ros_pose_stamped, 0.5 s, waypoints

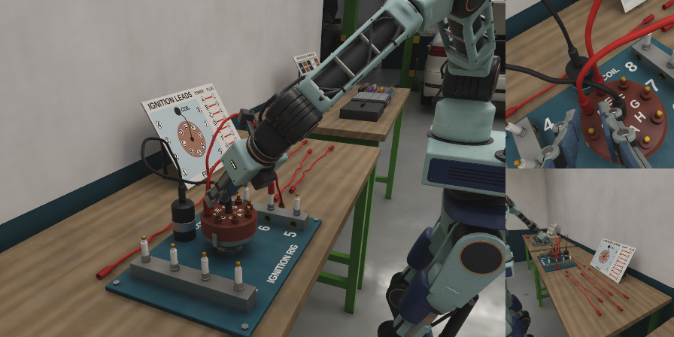R 472 443 984, 64 -27 -72, -39 -92 0, 25. Base. Camera 98 1087 1328, 39 -85 -36, -91 -42 0
pose: {position: {x: 0.4720, y: 0.4428, z: 0.9837}, orientation: {x: 0.908, y: -0.186, z: 0.369, w: 0.073}}
gripper: {position: 0.0249}
base: {forward: 0.0000, left: 0.0000, turn_left: 0.000}

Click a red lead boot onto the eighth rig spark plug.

pose: {position: {x: 0.3882, y: 0.3838, z: 1.0375}, orientation: {x: 0.975, y: -0.079, z: 0.207, w: 0.020}}
base: {forward: 0.0001, left: -0.0001, turn_left: 0.000}
